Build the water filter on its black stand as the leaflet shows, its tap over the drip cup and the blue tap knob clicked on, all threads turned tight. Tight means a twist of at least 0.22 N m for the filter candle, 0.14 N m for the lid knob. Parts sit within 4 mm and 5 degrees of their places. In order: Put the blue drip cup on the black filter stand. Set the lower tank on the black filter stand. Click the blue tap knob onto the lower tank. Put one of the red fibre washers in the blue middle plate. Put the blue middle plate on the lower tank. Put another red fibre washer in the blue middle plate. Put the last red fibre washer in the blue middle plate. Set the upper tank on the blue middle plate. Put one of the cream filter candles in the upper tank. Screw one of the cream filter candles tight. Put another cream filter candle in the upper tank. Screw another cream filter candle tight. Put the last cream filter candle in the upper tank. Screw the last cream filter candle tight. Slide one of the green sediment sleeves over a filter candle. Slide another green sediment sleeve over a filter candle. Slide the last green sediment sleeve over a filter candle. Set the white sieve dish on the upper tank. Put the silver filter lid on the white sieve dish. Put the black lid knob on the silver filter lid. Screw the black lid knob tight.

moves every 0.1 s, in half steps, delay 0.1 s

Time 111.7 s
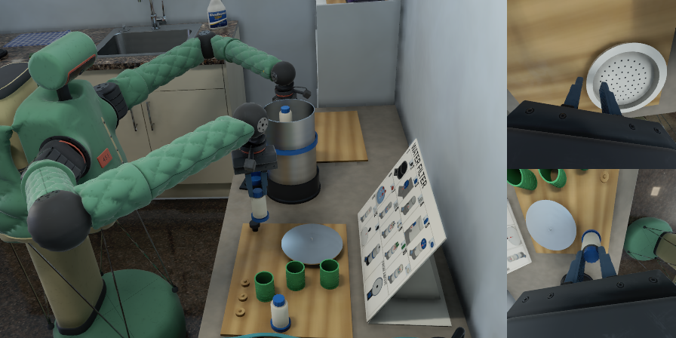C532 R484694535500600500404500471026e394642449 L507732686500600500452501412032e428677784

R517414572500428500500e558462554
R517414572500428500500e559466555
R514416572500428500500e558470556
R514414572500428500500e558472559
R516414571500428500500e557472565
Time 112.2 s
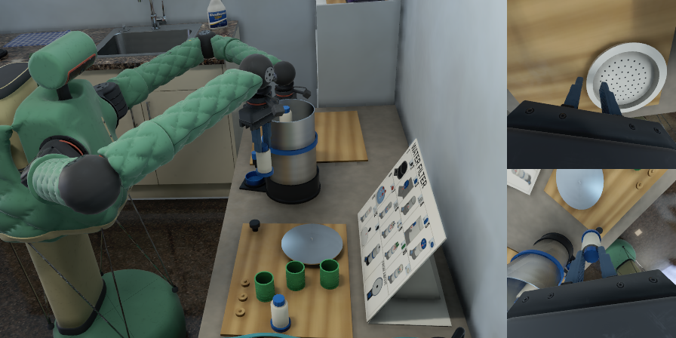C532 R489673554500600500439500421026e405633460 L507732686500600500452500412032e428677784

R517410575502426499500e558472569
R518414577502428499500e559474571
R518424580499428498500e562480576
R519442581499426498500e564488577
R518470580500428500500e562502571
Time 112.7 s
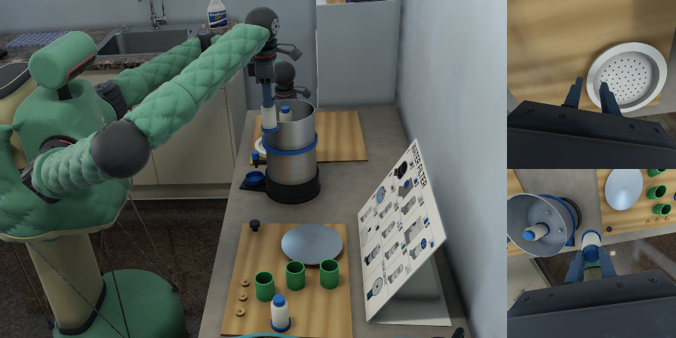C532 R495650577500600500509500400026e421624481 L507732686500600500452500412032e427677784

R518494577500430500500e561512567
R517516575500438500500e560522562
R516526574502448499500e556524558
R510522553502466499500e543520543
R503512528500482500500e526514528
